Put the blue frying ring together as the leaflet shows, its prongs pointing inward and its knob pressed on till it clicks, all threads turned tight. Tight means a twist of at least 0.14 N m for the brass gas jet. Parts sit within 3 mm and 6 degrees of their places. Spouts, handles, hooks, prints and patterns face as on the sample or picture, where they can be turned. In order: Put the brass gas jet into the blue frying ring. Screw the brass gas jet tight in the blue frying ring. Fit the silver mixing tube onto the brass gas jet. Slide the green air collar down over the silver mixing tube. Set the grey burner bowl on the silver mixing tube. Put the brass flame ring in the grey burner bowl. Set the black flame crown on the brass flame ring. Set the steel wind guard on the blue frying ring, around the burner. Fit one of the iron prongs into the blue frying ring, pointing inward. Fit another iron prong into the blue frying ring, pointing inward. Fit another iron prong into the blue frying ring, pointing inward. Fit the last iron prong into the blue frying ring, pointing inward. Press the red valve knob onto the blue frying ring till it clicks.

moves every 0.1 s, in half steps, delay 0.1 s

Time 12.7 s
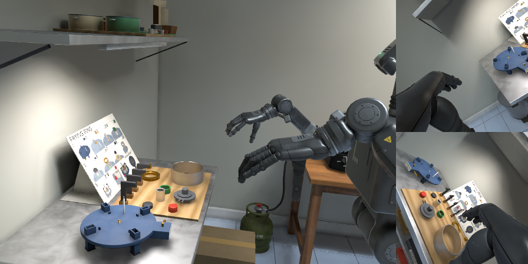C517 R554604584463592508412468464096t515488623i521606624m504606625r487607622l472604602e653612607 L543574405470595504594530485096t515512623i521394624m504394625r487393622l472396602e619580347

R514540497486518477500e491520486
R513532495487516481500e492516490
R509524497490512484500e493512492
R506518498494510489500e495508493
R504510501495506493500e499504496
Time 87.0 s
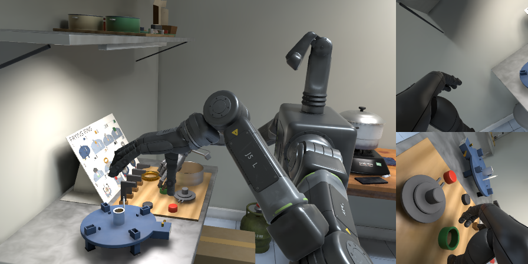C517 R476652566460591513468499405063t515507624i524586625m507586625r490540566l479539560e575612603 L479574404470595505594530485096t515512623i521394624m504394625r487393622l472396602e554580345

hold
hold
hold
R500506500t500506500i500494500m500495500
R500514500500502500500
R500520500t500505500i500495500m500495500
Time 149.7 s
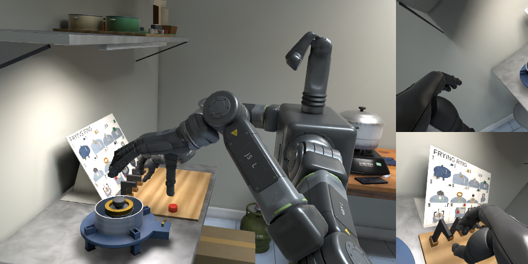C517 R457628532461591512448468579023t515528625i524565626m506566625r490540566l479539560e519575576 L479574404470595505594530485096t515512623i521394624m504394625r487393622l472396602e554580345

R488498568485534501500e514504522
R489500570484534502500e514504521
R488500572484534502500
R486500575485534501500
R487500577487534500500
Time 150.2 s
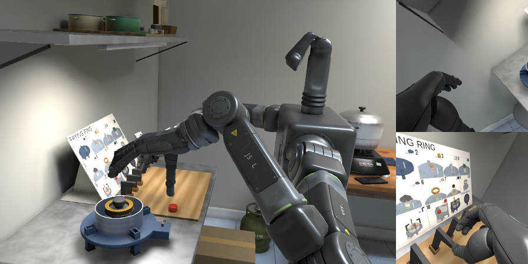C517 R454628550464593510477481595023t515528625i524565626m506566625r490540566l479539560e524576583 L479574404471595505594530485096t515512623i521394624m504394625r487393622l472396602e554580345

R486502581487536500500
R486504586487534500500
R486510586490532501500e508502510
R486514581492528503500e507500508
R490516561494518502500
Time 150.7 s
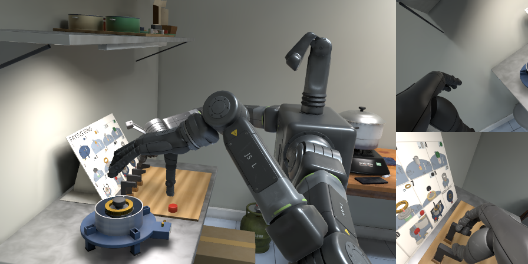C517 R450630572467594510508492599023t515528625i524565626m506566625r490540566l479539560e527578587 L478574404470595505594530485096t515512623i521394624m504394625r487393622l472396602e554580345

R496518536498508501500
R498510518500504500500
hold
hold
hold
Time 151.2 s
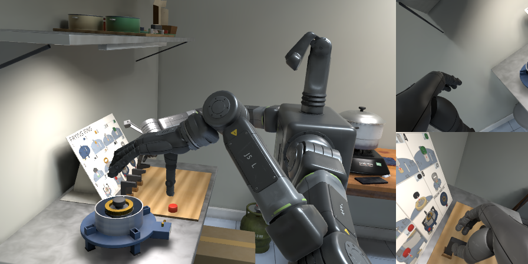C517 R448633581468594511518495598023t515528625i524565626m506566625r490540566l479539560e528579587 L478574404471595505594530485096t515512623i521394624m504394625r487393622l472396602e554580345

hold
R503500501
hold
R502502499
hold
hold
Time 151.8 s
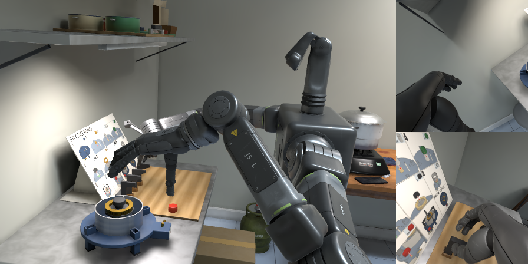C517 R448634581468594511518494598023t515528625i524565626m506566625r490540566l479539560e528579587 L478574404471595505594530485096t515512623i521394624m504394625r487393622l472396602e554580345

hold
R501508502t500506500i500494500m500496501
R501516502
R500522500498498501500t500506500i500493500m500495500
R498520501t500506499i500493499m500494499
R500512500t500506499i500493499m500494499
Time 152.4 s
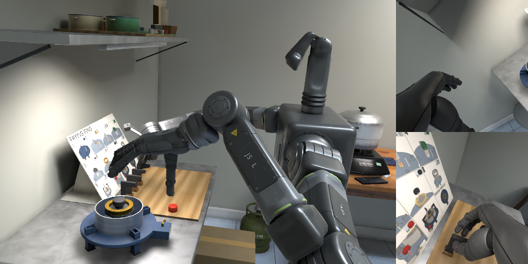C517 R448637580467594511517495598012t515533625i524559626m506562626r490540566l479539560e527581587 L478574404471595505594530485096t515512623i521394624m504394625r487393622l472396602e554580345

Rt500501500i500499500m500495500
R503500501t500503499i499498499m500499499
Rt501510497i498495498m500497498r500500499l500500499
Rt502517494i498492497m500495497r500500497l501500497
Rt502518494i498491497m500493497
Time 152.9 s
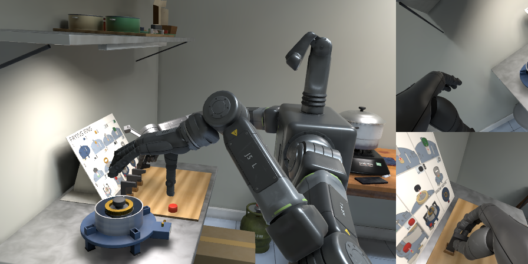C517 R448639580467594510517495598006t515535625i524556626m506558625r490540565l479539559e527582586 L479574404471595505594530485096t515512623i521394624m504394625r487393622l472396602e554580345

Ri498490497m499492497r500500497l501501497
Rr500500497l500500497
R501496502i498490496l500500498
R501484502r499500497l500500498
R501468502
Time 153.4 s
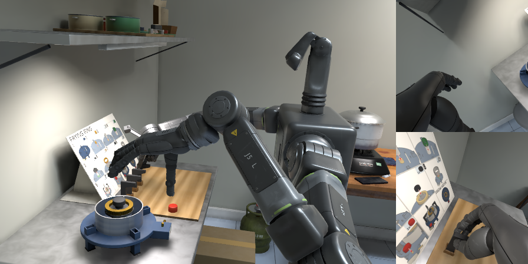C517 R447639580467594510517495598005t515536624i524556626m506557625r491540561l479539555e527582587 L479574404471595505594530485096t515512623i521394624m504394625r487393622l472396602e554580345

R503452501r500501497l500501498
R502444499
R502430499e499466504
R501420496500498500500i498491497m500493496r500501499l500501499e502458506
R499412479500492500500e495456498
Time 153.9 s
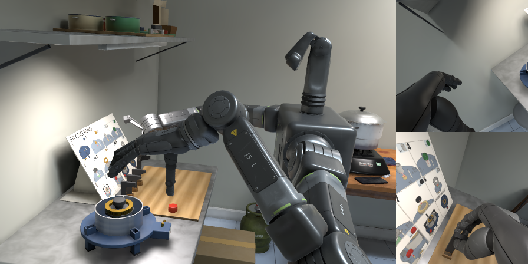C517 R447627580467594510517495598005t515536624i524556625m506557625r490541557l479540552e528576588 L478574404471595505594530485096t515512623i521394624m504394625r487393622l472396602e554580345

R495412457500488500500e490458489
R491422433500486500500r499501499l500501499e481462475
R489442417500484500500
R486456407500482500500
R484468402500480500500
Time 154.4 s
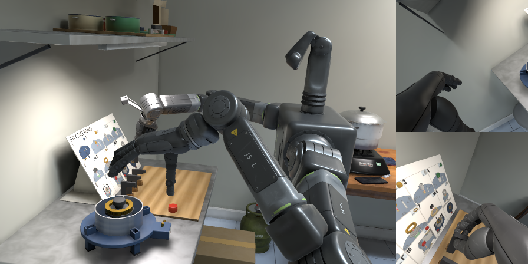C517 R445607567466594507506495600005t515536624i524556626m506557625r490542556l478542551e524566583 L478574404470595505594530485096t515512623i521394624m504394625r487393622l472396602e554580346

R484476402500480500500e469486449
R484480402500480500500e470486447
R485482399500478500500e474486444
R485484399500476500500
R487486403500478500500
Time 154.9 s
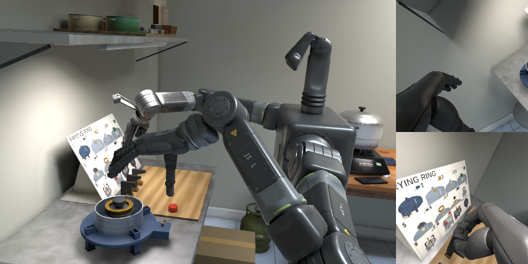C517 R440601539466594500487495599005t515536624i524556626m506557625r490542556l478542551e516563569 L478574404471595505594530485096t515512623i521394624m504394625r487393622l472396602e554580345

R486486401498478501500
R485484399498476501500e480488433
R486484401500476500500e484486431
R486484401500478500500e486490426
R485484399498478501500e490492425
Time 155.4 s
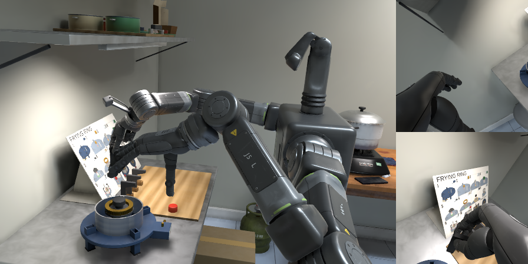C517 R436598511468594493466495594005t515536624i524556626m506557625r490542556l478542551e510561552 L478574404471595505594530485096t515512623i521394624m504394625r487393622l472396602e554580345

R486486401498478501500e494492424
R486490401501478502500e495494415
R485504404501480502500e501502415
R485520405498480501500
R490548423500482500500
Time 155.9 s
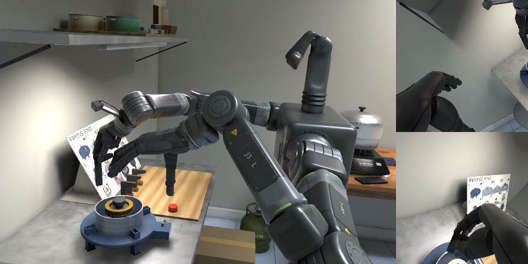C517 R431596484469594487448495585005t515536624i524556626m506557625r490542556l478542551e509559530 L478574404470595505594530485096t515512623i521394624m504394625r487393622l472396602e554579345

R493568443501484502500
R496580472498486501500
R500576494498488501500
R501560504
R503540503
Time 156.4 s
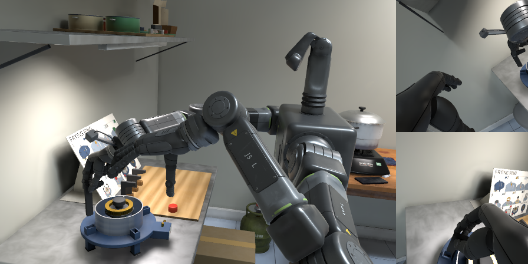C517 R429614470472594482436496577005t515536624i524556626m506557625r490542556l478542551e509570521 L478574404471595505594530485096t515512623i521394624m504394625r487393622l472396602e554579345

R504516501500498500500
R504502501
R503496503
hold
hold
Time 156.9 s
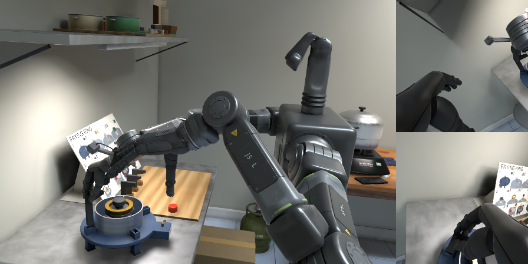C517 R429620470472594482435495576005t515536624i524556626m506557625r490542556l478542551e509573521 L478574404471595505594530485096t515512623i521394624m504394625r487393622l472396602e554579345

hold
R503494503
R503492503
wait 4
R503498503500502500500
R503500503498504501500
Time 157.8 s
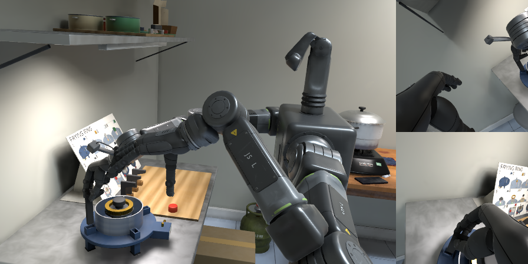C517 R429619470472594482435496576005t515536624i524556626m506557625r490542556l478542551e509573522 L478574404471595505594530485096t515512623i521394624m504394625r487393622l472396602e554579345

R503502501498506501500
R503502501e502496489
R503500501498504501500
R501500504
R503506503
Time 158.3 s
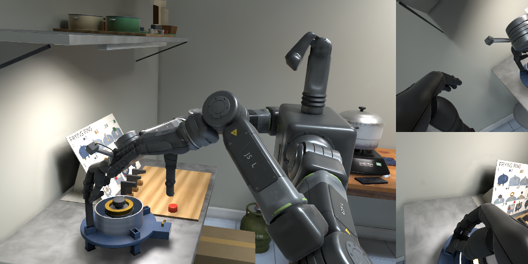C517 R428621470471594482438496579005t515536624i524556626m506557625r490542556l478542551e509573520 L478574404471595505594530485096t515512623i521394624m504394625r487393622l472396602e554579345

R504506505
R503506503
R503506503
R505508502
R503508503
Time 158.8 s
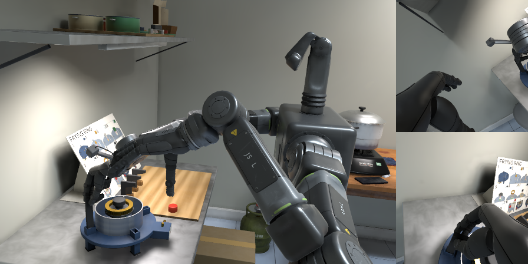C517 R429623470471594482439497579005t515536624i524556626m506557625r490542556l478542551e509574521 L478574404471595505594530485096t515512623i521394624m504394625r487393622l472396602e554579345

R503508503
R503508503
R503508503
R503506503
R505506502
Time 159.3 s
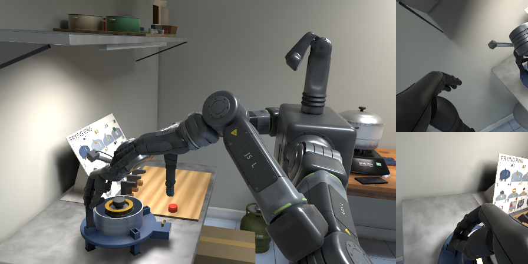C517 R429626471471594482438497579005t515536624i524556626m506557625r490542556l478542551e510576521 L478574404471595505594530485096t515512623i521394624m504394625r487393622l472396602e554579345

R503504503
R503500501
Ri498491496m500494497r500501500
hold
hold
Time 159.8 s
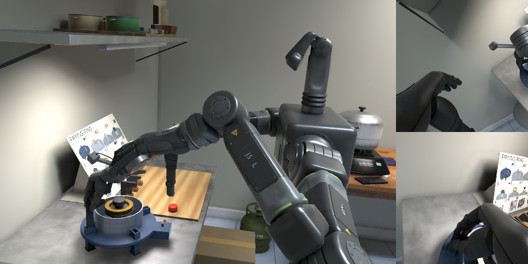C517 R429627471471594482439496579005t515536624i524556626m506557625r490543556l478542551e510577521 L479574404471595505594530485096t515512623i521394624m504394625r487393622l472396602e554579345

R503500503t501509498i499495499m500497499
Rt500499500i500500501m499500500r500499500
Ri500501500m500501500
Rt500498500m500501500
R501500502t500498500i500502500m500502500
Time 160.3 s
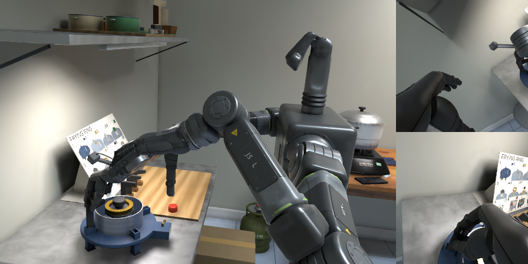C517 R429628471471594482439496579008t515534625i524557626m506558625r490542556l478542551e510577521 L479574404471595505594530485096t515512623i521394624m504394625r487393622l472396602e554579345

Rt500498500i500503500m500503500
Rt500493500i500509500m500507500r500499503l500498503
Rt500495500r500499504l500499503
Ri500505500r500497504l501498506
Rm500501500r500499506l501500504
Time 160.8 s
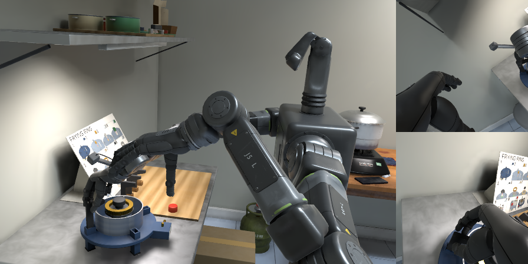C517 R429628471471594482439497579022t515528625i524566626m506565625r490541559l478541553e510577521 L478574404471595505594530485096t515512623i521394624m504394625r487393622l472396602e554579345

Rl500500503
Rl500500502
R503488501r500500502
R503474501
R505464513500502500500l501500501
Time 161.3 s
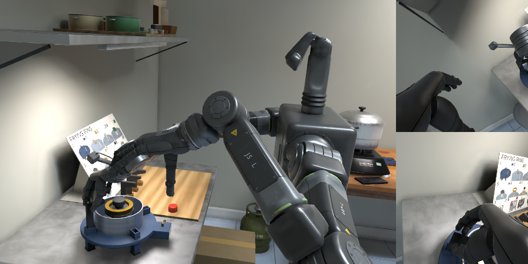C517 R429627471471594482438496579023t515528625i524566626m506566625r490540565l478540558e510577521 L478574404471595505594530485096t515512623i521394624m504394625r487393622l472396602e554579345

R508462533501506502500
R513472559499510504500l500499501e492480556
R518486585499516504500l500499501
R521496601499522504500
R522506603498524505500
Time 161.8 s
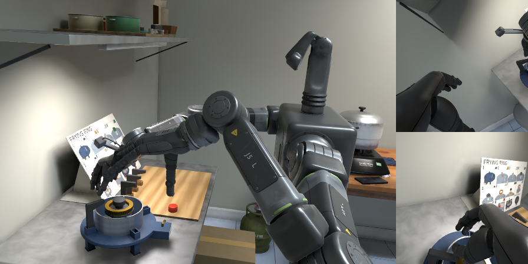C517 R431620485467593485447495584023t515528625i524566626m506566625r490540566l479539560e508573533 L479574404470595505594530485096t515512623i521394624m504394625r487393622l472396602e554579345

R521508605498526505500e505504573
R520508603499530504500e511502566
R521508601499530504500e510504558
R521510601499532503500
R520512603497532499500
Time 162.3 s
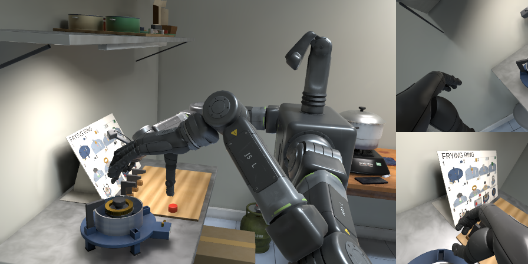C517 R436623513459591493471494595023t515528625i524566626m506566625r490540566l479539560e510574553 L478574404471595505594530485096t515512623i521394624m504394625r487393622l472396602e554580345

R519510606497532499500
R520512603499530496500e517504547
R519512601500530494500e517500543
R518512604500528494500e520502544
R518514604500526494500e519506540
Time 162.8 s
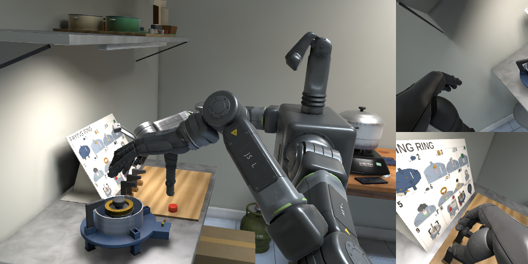C517 R441626541462592503499496600023t515528625i524566626m506566625r490540566l479539560e515576567 L478574404471595505594530485096t515512623i521394624m504394625r487393622l472396602e554580345

R518516598501524496500e520508538
R516522588502520495500e517508530
R512524570501514496500
R507522544499508498500
R505516521
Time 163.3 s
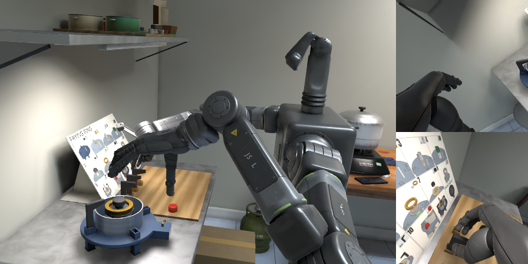C517 R445632564467594510517495599023t515528625i524566626m506566625r490540566l479539560e520578577 L478574404471595505594530485096t515512623i521394624m504394625r487393622l472396602e554580345

R503506509
R503500503
hold
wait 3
R500500500
hold
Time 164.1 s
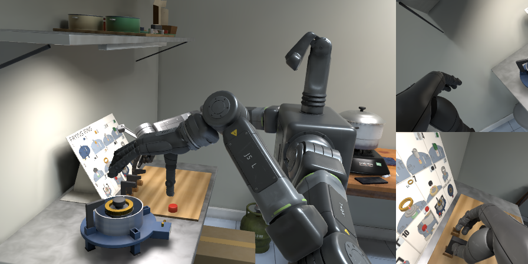C517 R445634565467594510517495598023t515528625i524566626m506566625r490540566l479539560e521580578 L478574404471595505594530485096t515512623i521394624m504394625r487393622l472396602e554580345

hold
hold
R503508503t500506500i500493500m500495500
R503516503
R503520503t500506499i499492499m500495500
R503518501500500500500t500506499i499492499m500495500
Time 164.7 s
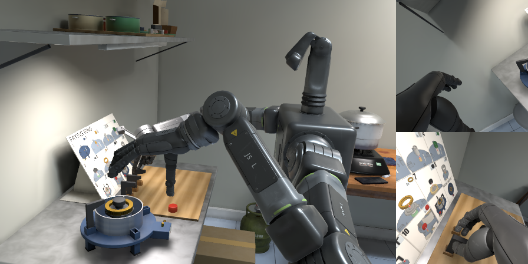C517 R445636565467594510517495598014t515532625i524561626m506562625r490540566l479539560e521581578 L478574404471595505594530485096t515512623i521394624m504394625r487393622l472396602e554580345

R503512501t500505500m500495500
Rt500499500i500500499m500495500
Rt500501499i500498499m500499499
Rt501509497i499495498m500498498r500500499l500500499
Rt501516495i499492498m500496497r500500497l501500497
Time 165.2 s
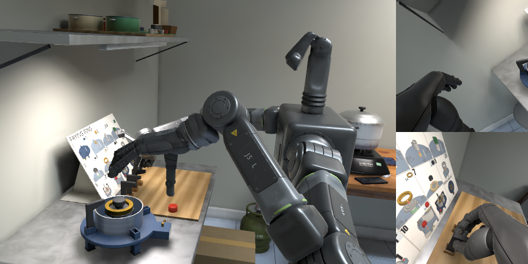C517 R445639565467594511517495598008t515534625i524557625m506557626r490540566l479539560e521582577 L479574404471595505594530485096t515512623i521394624m504394625r487393622l472396602e554580345

Rt502518494i498491497m499493497
Ri498490497r500500497l501501497
Rr500500497l501500497
R503496501m500493497l500500498
R501484502r500500497l500500498
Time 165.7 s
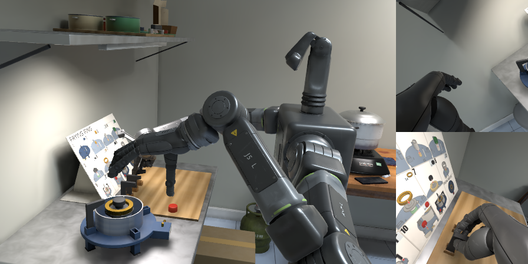C517 R445639565467594511517495598005t515536624i524555626m506557625r490540562l479539556e521582577 L478574404471595505594530485096t515512623i521394624m504394625r487393622l472396602e554580345

R501466502
R501450502500500500500r500501497l500501498
R504442501500498500500e501468508
R505430496500492500500e505460513
R505420490500484500500r500501499l500501499e508460516
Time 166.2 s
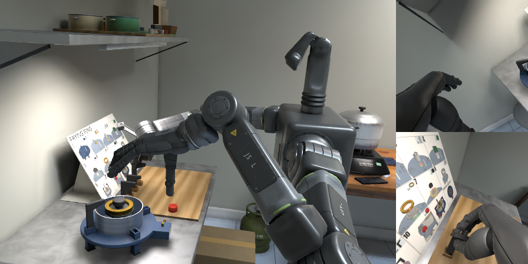C517 R445630565467594510517495598005t515536624i524555626m507557625r490540558l479540553e521578579 L478574404471595505594530485096t515512623i521394624m504394625r487393622l472396602e554580345

R508424474500474500500e510462517
R511432458500466500500e510464516
R511444447500462500500r499501499l500501499e505472509
R512456445500462500500e505476507
R513466442500464500500
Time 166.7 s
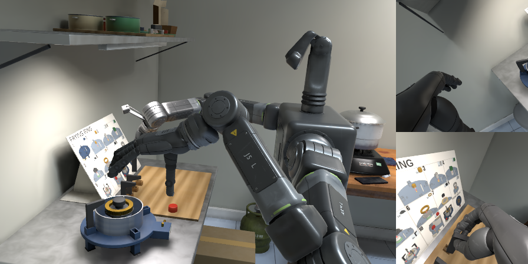C517 R446612556466594502492495599005t515536624i524555626m507557625r490541557l478541551e523568582 L478574404471595505594530485096t515512623i521394624m504394625r487393622l472396602e554580346

R513472442499464498500
R512476445498462501500
R511480447498462501500
R511482447500462500500
R511484447500464500500
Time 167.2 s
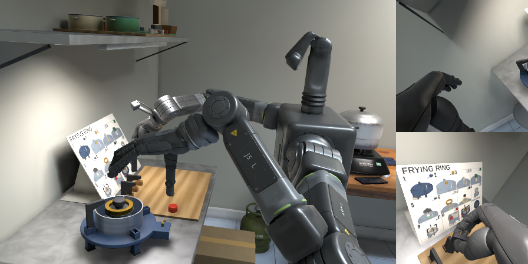C517 R449605540468594490458495591005t515536624i524555626m507557625r490542556l478542551e524565584 L478574404471595505594530485096t515512623i521394624m504394625r487393622l472396602e554580345

R511486447500462500500e501492502
R512488449498462501500e503490501
R512488449497464499500
R510488450499464498500
R510486450500462500500
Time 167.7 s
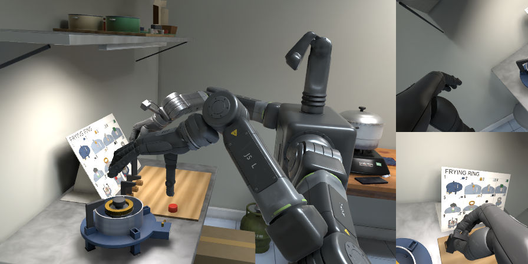C517 R452602524473594480430495571005t515536624i524555626m507557625r490542556l478542551e525563584 L478574404471595505594530485096t515512623i521394624m504394625r487393622l472396602e554580345

R510486450498462501500
R510488450498462501500
R510488452500464500500e499494496
R510488450500462500500e495492493
R509486448500462500500
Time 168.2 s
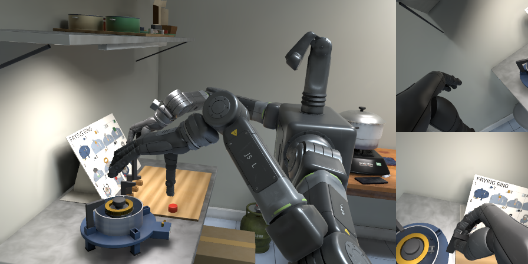C517 R454600510482594472410496542005t515536624i524555626m507557625r490542556l478542551e524563583 L478574404471595505594530485096t515512623i521394624m504394625r487393622l472396602e554580345

R509486448498462501500t504517494r500501500
R510490450498464501500
R510488450498464501500
R510488445500462500500
R510488444500462500500
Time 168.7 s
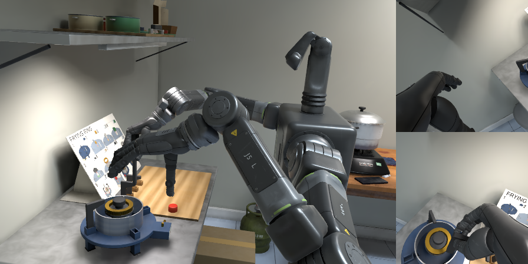C517 R457597495493594467400496509005t515536624i524555626m507557625r490543556l478542551e522563580 L478574404471595505594530485096t515512623i521394624m504394625r487393622l472396602e554580345

R510492444500464500500e482500474
R510498444500464500500e484502474
R511502441498464501500e482506468
R511514441498464501500
R510528445500462500500
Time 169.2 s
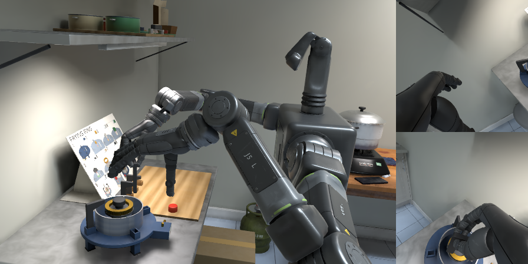C517 R459597479505594467403496474005t515536624i524555626m507557625r490543556l478542551e517564572 L478574404471595505594530485096t515512623i521394624m504394625r487393622l472396602e554580345

R510546456500462500500
R508558468498464501500
R504568482498466501500
R501568496498470501500
R503556501500480500500
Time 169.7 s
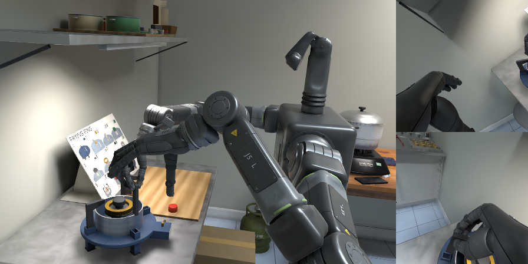C517 R461610468516594470418496443005t515536624i524555626m507557625r490543556l478542551e514575565 L478574404471595505594530485096t515512623i521394624m504394625r487393622l472396602e554580345

R503540501501490502500e501520496
R503518501e499504496
hold
R501496504500500500500
hold
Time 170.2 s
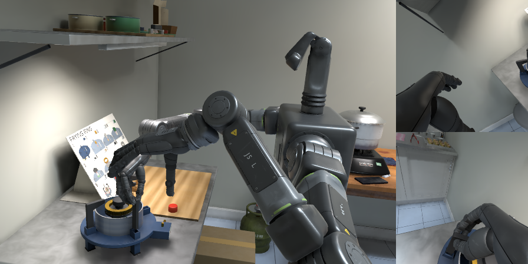C517 R461620468518594472424495436005t515536624i524555626m507557625r490543556l478542551e514580563 L478574404471595505594530485096t515512623i521394624m504394625r487393622l472396602e554580345

hold
hold
R503496501500502500500
R503498503500504500500
R503498503498504501500
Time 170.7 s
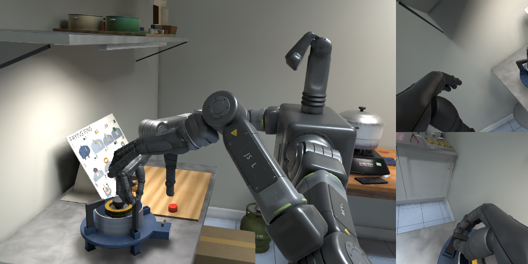C517 R461620468518594472423496436005t515536624i524555626m507557625r490543556l478542551e514580564 L478574404471595505594530485096t515512623i521394624m504394625r487393622l472396602e554580345

R501498504498506501500
R501500502500506500500
R503500501500506500500
R503498501498504501500
R501498504498504501500i497490496
